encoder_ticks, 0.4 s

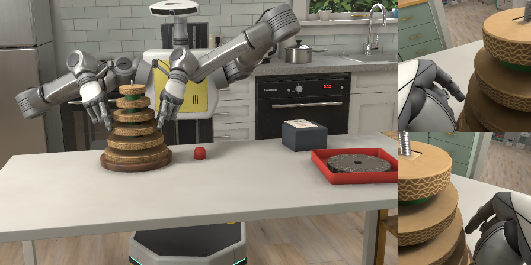R joints 48 62 -27 133 68 -80 70, 578 -170 907, -6 38 -92, 99 16 0, 50, tips 11 6 134, 16 96 136, 7 47 79, -11 43 70. L joints 112 50 -101 137 52 -68 146, 547 -23 905, 10 -40 -91, -97 -25 0, 49, tips 11 -6 134, 16 -96 135, 7 -47 79, -11 -44 70. Torso joints 515. Base. Camera 1947 223 1240, -96 -8 -25, -8 100 -2
2599,2748,1740,3561,2817,1141,2842,50,11,6,134,16,96,136,7,47,79,-11,43,70,3320,2621,899,3608,2639,1277,3712,49,11,-6,134,16,-96,135,7,-47,79,-11,-44,70,515,0,0,2048

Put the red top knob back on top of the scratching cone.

2606,2712,1768,3376,2998,1217,2574,51,10,4,134,16,97,135,7,47,80,-11,43,71,3347,2687,857,3608,2749,1348,3493,51,11,-4,133,16,-97,135,7,-47,80,-11,-44,71,515,0,0,2048
